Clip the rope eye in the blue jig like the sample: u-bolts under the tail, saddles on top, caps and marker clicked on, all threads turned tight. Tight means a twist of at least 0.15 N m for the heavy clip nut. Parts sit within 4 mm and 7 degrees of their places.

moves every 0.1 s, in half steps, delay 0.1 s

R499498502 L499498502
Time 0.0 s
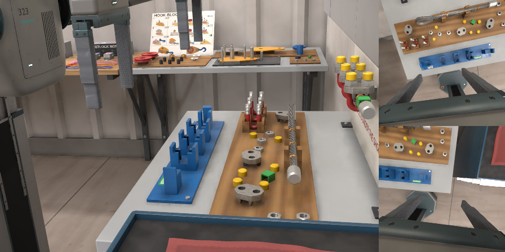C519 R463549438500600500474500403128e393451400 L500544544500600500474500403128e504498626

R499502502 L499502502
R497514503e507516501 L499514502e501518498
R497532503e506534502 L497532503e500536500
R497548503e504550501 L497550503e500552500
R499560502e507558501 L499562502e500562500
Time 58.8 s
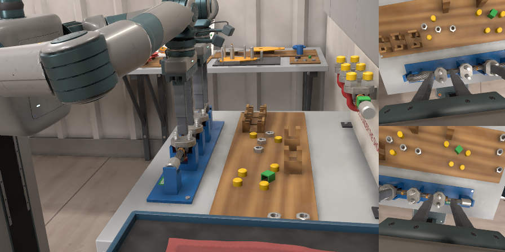C519 R496583488500600500481500402052e453530415 L508584537500600500479500402044e506526620

R583510377500486500495 L613536422501508498496
R583524377498484499500 L610550425500508497500
R580532377498482499495 L608556428500508497500
R579536378498480499500 L596562436
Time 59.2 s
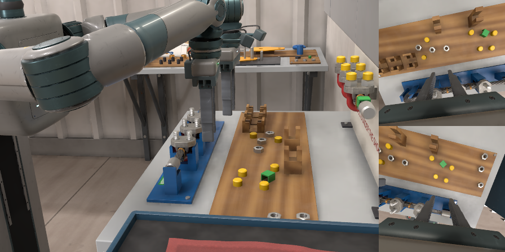C519 R510585467499600500490500401040e449533410 L527590524499600500475500403040e509530604

R580536380500480497500 L581564445500504497500
R582536378498482496500 L554560462
R582538381497484497500 L532550480498502496500
R574542390497486497500 L514536493
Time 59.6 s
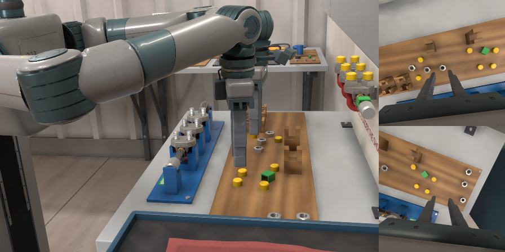C519 R524592446499600501501501400040e448537410 L540600514499600501472500404040e509536593

R564548405497488497500 L503522500
R546552434 L499510502
R527550460497496497500
R511536483
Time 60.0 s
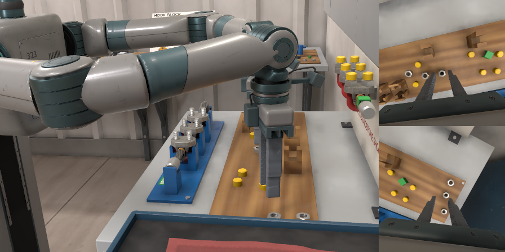C519 R534600430499600501507501400040e451540413 L541604514500600500472500404040e509538593

R504522495
hold
hold
hold
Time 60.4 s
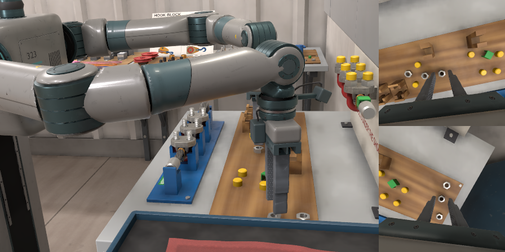C519 R535604429500600500508500400040e451542413 L541604514500600500472500404040e509538593

hold
R497492503500506500500 L500514503500492500500
R497486503500516500500 L502530504500486500500
R499482502500534500500 L502538504500486500500
R499484502500550500500 L500534503
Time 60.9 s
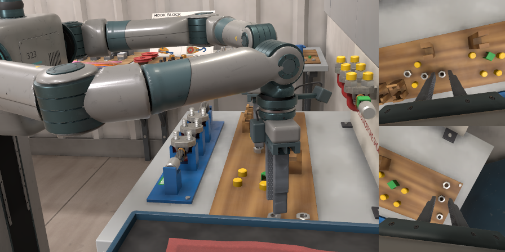C519 R535603429500600500502500400040e451541413 L541608514500600500477500403040e509540593

R497488500500564500500 L497520503
R497488500500572500500 L496510502500500500460
R497492497500576500500
R498494496500578500500 L499498502
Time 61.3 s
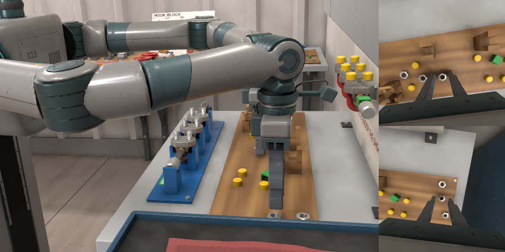C519 R535601429500600500465500406040e452540413 L541612514500600500479500402026e509542593

R497500497500572500500
R497504497498564499500
R497508500498548499500
R497512500500532500500 L499494502
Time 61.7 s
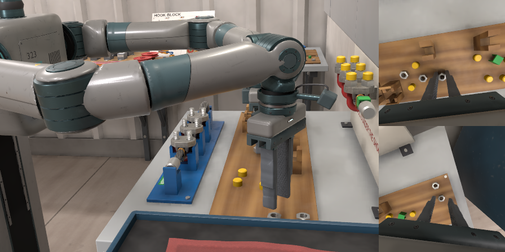C519 R535602428500600500430499429040e451541413 L541612514500600500479500402023e509542593

R499514502500516500500 L497482500
R499510502 L495462503
R497504503 L483434512500498500500
L468408526500494500500
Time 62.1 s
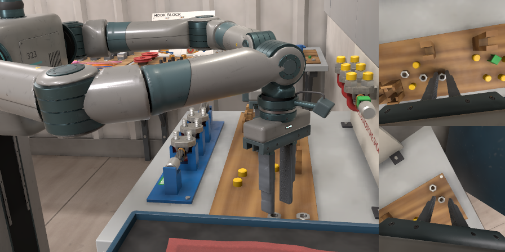C519 R535604428500600500423499436040e451542413 L541608514500600500479500402023e509539594

R496498502 L442398546500488500500
L417400564499480502500
L396416580500474503500e489452592
Re505496507 L387432588500472503500e486460597
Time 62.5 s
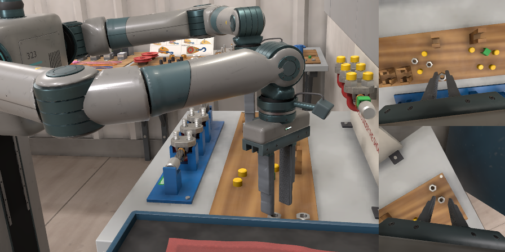C519 R535604428500600500423499436040e451542412 L531592522501600499487500401023e508530607

L384446588500472503500e482464591
L390456584500476503500
L412474567500482503500
L434494549
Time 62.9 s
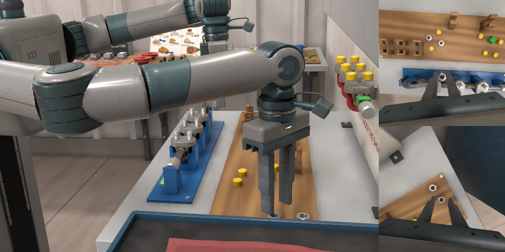C519 R535604428500600500423499436040e451541412 L512582536501600499502499400023e505524623

L462508528503494503500
L481512513
hold
L497502500500500500500
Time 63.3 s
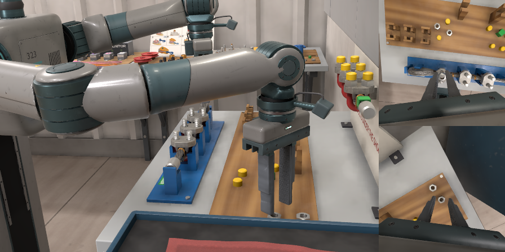C519 R535604428500600499423499436040e451541413 L506583541500600500506500400023e505525625

hold
hold
hold
hold
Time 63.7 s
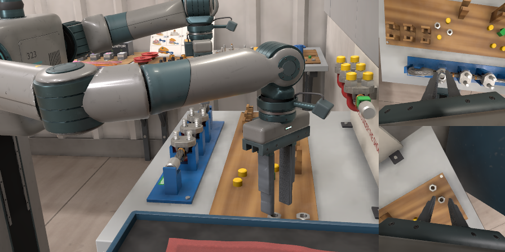C519 R535604428500600499423499436040e451541412 L506584541500600500506500400023e505525625

hold
R499516502
R499532502
R499540502
R499532502
R499518502
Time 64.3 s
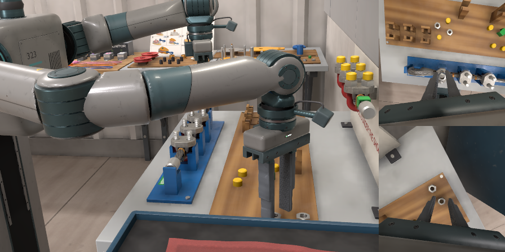C519 R535609428500600499423499436040e451544413 L506584541500600500506500400023e505525625

R497508503501500498460
hold
hold
R497498500
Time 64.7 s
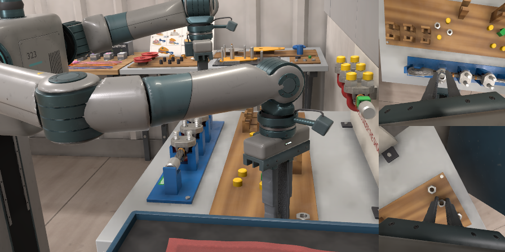C519 R535611428500600500423500436023e451545412 L506584541500600500506500400023e505525625

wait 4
R497494500
R496482502
R495464506500498500500
R483438527500492500500 L499498502
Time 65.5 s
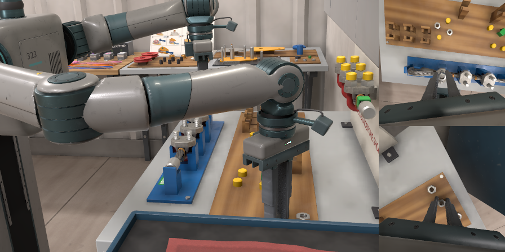C519 R535610428500600500423500436023e451544412 L506584541500600500506500400023e505525625

R468422552500484500500
R449420585499472502500
R433428608499460502500
R423442626500448503500
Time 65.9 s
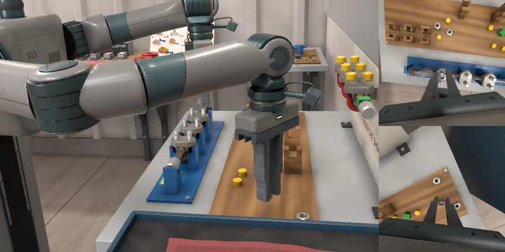C519 R531599435501600500429500430023e449539410 L506584541500600500506500400023e505525625

R420450633502440501500
R417456636502436501500
R417458636502434501500
R414458637500436503500
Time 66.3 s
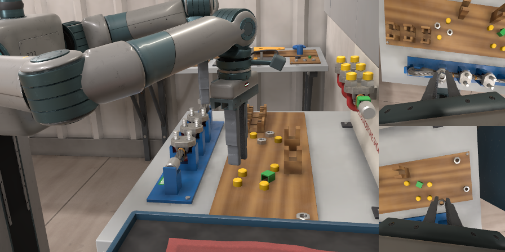C519 R517590460501600499459499409023e449535410 L506584541500600500506500400023e505525625

R417460636502438504500
R419462630502446504500
R426466623502454501500e532462547
R440480598502468501500e524454540
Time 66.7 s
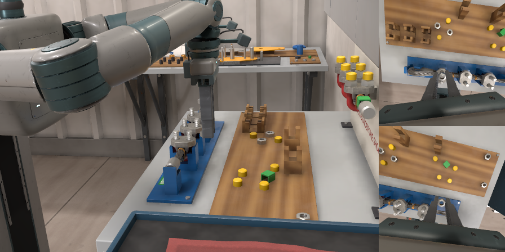C519 R503583482500600499493499400023e454531417 L506584541500600500506500400023e505525625

R455498571502480501500e516466528 L497498500
R474510541
R488512518502496501500
R496508505
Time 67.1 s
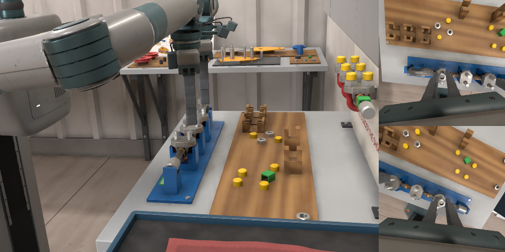C519 R497583494500600499505499400023e456526421 L506584541500600500506500400023e505525625

hold
hold
hold
hold
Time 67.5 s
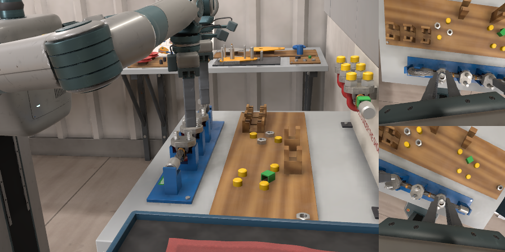C519 R496584494500600500506500400023e456527421 L506584541500600500506500400023e505525625

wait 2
R497506500 L498506499
R499516502 L497516497
R500524500 L497524497
R500526500 L498526499
R497526500 L498524499
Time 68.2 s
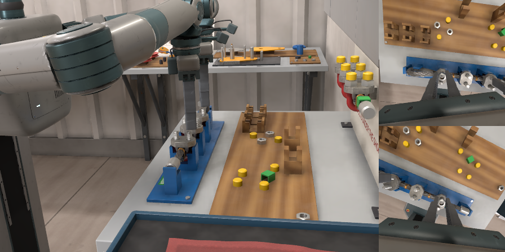C519 R497586494500600500506500400023e457529420 L506587541500600500506500400023e505527625

R497522500 L497522500
R497514500 L497514500
R498506499500506500500 L497506500500506500500
R496500499500536500500 L497500497500536500500
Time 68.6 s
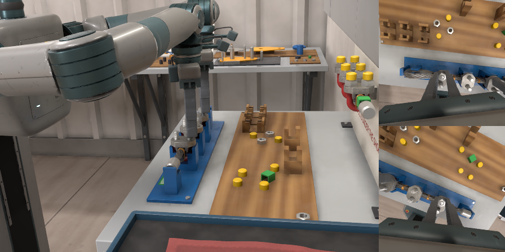C519 R497590494500600500505500400023e457531420 L506590541500600500506500400023e505529625

R497500497500572500500 L497500497500572500500e502508494
R495502496500598500500 L497500495500598500500
R495502496500608500500 L495500496500606500500
R495502496501610498500 L495500496500608500500
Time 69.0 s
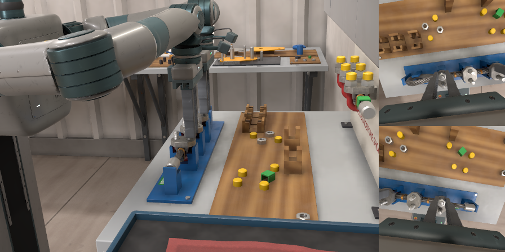C519 R497590494500600499465499406023e456530420 L506590540500600500465500406023e506530625

R495502496501610498500e494488495 L495500496500610500500e504512493
R494502498501610498500 L493500496500610500500
R494502498500604500500 L494500498500604500500
R496502499500574500500 L494500498500574500500
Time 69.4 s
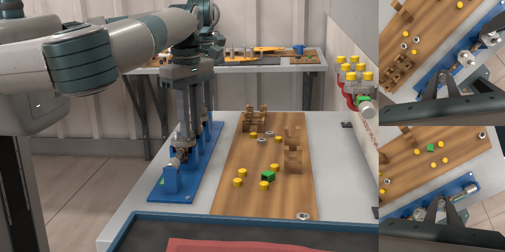C519 R496590493500600499416499446023e455527419 L506590540500600500416500446023e506532624

R496502499501540498500
R497500500
L497500500
hold
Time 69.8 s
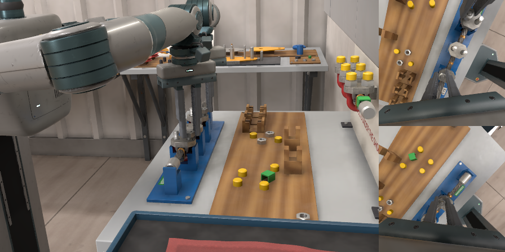C519 R496590493500600500405500468023e455527419 L505590539500600500405500469023e506533624

hold
R500502503500454500510 L499500502500454500510
R502502504500408500509 L500500503500406500509e499492502
R503500505500372500500 L502500504500370500500
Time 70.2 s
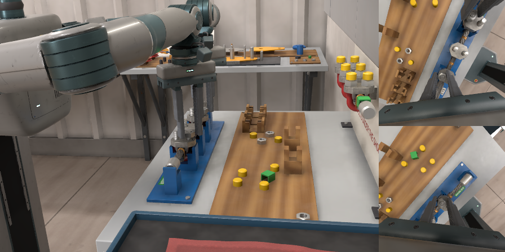C519 R496591493500600500414500448032e455528419 L506591540500600500414500449033e506533624

R503496505500362500500 L502498504498360499500
R501498506500360500500e508514506 L501498506500360500500e496486507
R499500507500360500500 L501498506500360500500
R498498506500360500500 L499496507499360502500
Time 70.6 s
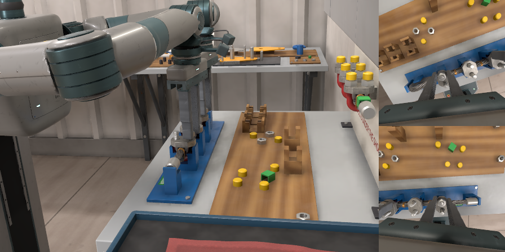C519 R497591494500600500479500402032e456530420 L506591540500600500480500402032e505530625

R496498507500358500500 L498498506500360500500
R495498506500358500500 L496498507500358500500e496486507
R495498506500366500500 L496498505500366500500e496484507
R496498505500406500500 L495498503498406499500
